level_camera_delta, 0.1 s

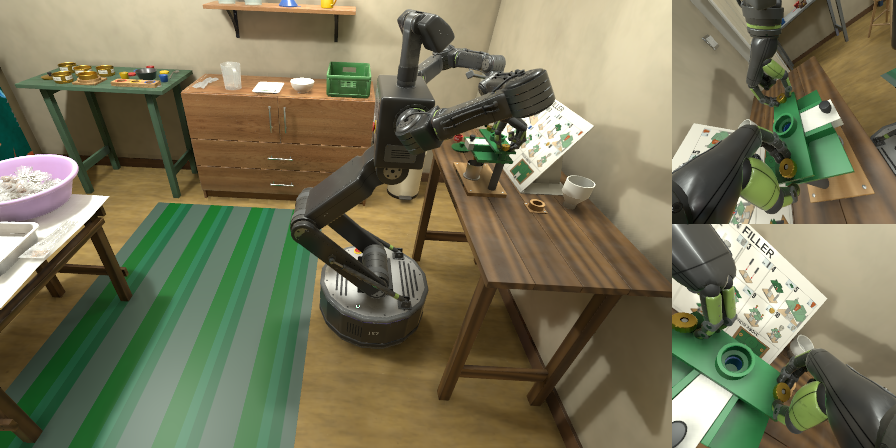R 587 494 1132, 0 100 0, 100 0 -2, 22, tips 15 31 122, 23 68 124, 6 67 124, -10 40 64, -21 39 57. L 600 492 1306, 1 100 0, -23 0 97, 37, tips 16 -21 124, 24 -73 126, 6 -72 125, -10 -41 64, -22 -40 58. Base. Camera 1476, 2 60 80, 100 -3 0

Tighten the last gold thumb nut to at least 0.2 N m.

R501501498501450500513t500489502i501504501m500506502r500500502l500500501 L500500499500491500501t500500500i500500500m500500500r500500500l501500501 B500500500
